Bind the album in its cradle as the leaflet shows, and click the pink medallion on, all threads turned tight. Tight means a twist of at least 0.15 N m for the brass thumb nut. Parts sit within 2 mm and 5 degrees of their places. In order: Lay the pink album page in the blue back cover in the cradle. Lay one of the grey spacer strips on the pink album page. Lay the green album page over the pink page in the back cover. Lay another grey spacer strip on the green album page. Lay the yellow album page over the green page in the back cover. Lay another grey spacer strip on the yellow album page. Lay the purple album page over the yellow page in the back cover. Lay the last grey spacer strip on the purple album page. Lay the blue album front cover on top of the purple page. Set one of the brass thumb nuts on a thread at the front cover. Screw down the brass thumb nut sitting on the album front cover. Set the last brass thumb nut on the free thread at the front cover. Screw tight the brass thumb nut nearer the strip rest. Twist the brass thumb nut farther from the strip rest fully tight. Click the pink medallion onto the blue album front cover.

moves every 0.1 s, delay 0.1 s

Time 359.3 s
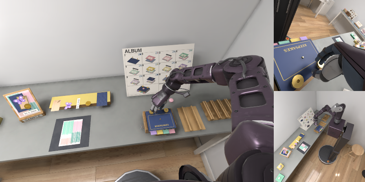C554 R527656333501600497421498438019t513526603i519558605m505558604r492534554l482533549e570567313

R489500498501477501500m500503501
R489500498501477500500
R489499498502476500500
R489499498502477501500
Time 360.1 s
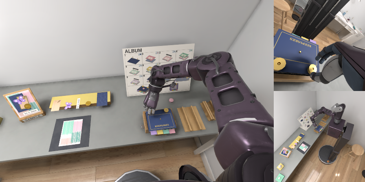C554 R520656333500600500468500405030t512518604i520561605m505561605r492534556l482533550e557569318

hold
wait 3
R500500498
hold
hold
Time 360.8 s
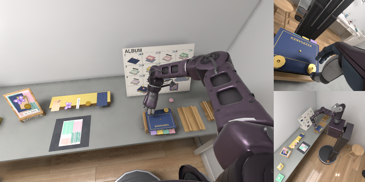C554 R520656333499600500470500405030t512518604i520561605m505561605r492534556l482533550e556569318

hold
R499505499
R499510499500500499500
R499512499
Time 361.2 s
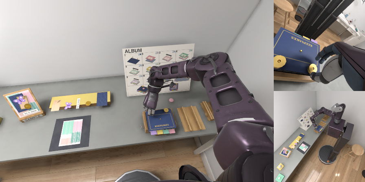C554 R520657333500600500470500405030t512518604i520561605m505561605r492534556l482533550e556570318

R499511499
hold
R500502499
R500500499
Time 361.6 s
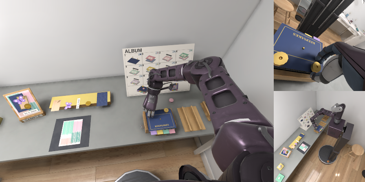C554 R520661333500600500470500405030t512518604i520561605m505561605r492534556l482533550e553573317

hold
Rt500505500i500495500m500495500
R500499499i500491500
Ri500496500m500495500
R500499499t500504500i500495500m500495500
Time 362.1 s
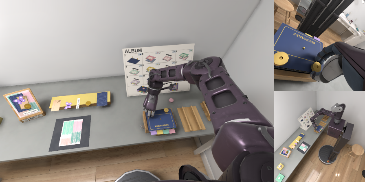C554 R520661333500600500470500405024t512521604i520557605m505557605r492534556l482533550e553573317

R500499499500503500500t501503499i500499499m500498499
R500500498500523500500t502511497i499495498m500495497r500500498l501500498
R500501498500544500500t502518494i498492497m500492496e534494492
R500500497500556500500t502519494m500491496r500500497
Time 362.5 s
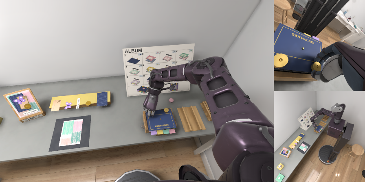C554 R520661333500600500459500409019t512523604i520554605m505555605r492534555l482533550e557573316

R499499497500558500500t503515496i499495499m499492497l500500498
R498499498500558500500t506517495i499495499m499490496r500500498
R498499499500555500500r500500498l500500498
R498499499501536501500t508517495r500500498l501500498
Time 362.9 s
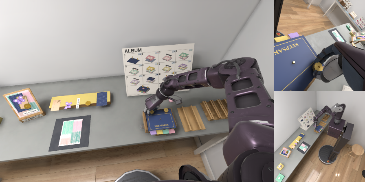C554 R520661332501600499406500467016t508525603i519551604m505555605r492534552l482533547e573569311

Rm499489496r500500498
R499499500500502500500t508515495m499490496r500500498l500501498
Rt508517494m499489496r500500498l500500498
Rr500501498l500500498
